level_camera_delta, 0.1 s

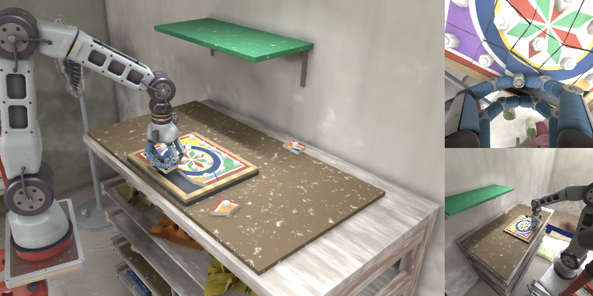R -177 648 1114, -1 100 -1, 94 1 -35, 14, tips 18 -15 131, 18 16 130, -18 6 130, -18 -6 130. Base. Camera 712, 0 47 88, 100 0 0

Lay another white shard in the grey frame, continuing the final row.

R500500500501500500486t500509494i500484491m500485490r500515490 B500500500
